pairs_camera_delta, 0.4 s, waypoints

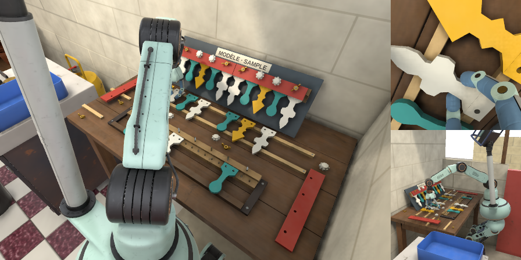R -104 -166 1074, -3 74 67, 61 -52 60, 70, tips 0 -95 140, 16 6 149, -16 5 149. Base. Camera 676, -2 -70 -71

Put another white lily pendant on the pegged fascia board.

position x=+0 y=-12 z=-12 grip=-15 index index_x=-12 index_y=-3 index_z=-4 middle middle_x=+13 middle_y=-2 middle_z=-4 | base forward=+0 left=+0 turn_left=+0.0
